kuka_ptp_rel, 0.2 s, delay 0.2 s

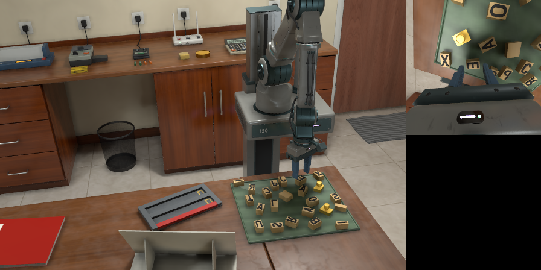R joints -8 33 -6 138 18 10 -44, 393 16 54, 0 0 -100, 49 -87 0, 44. Torso joints 526. Base. Camera 1617 -417 928, -87 7 -49, 11 99 -5

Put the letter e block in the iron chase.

PTP_REL {A1 1.04, A2 2.02, A3 1.19, A4 -0.24, A5 0.20, A6 -1.93, A7 -0.25}
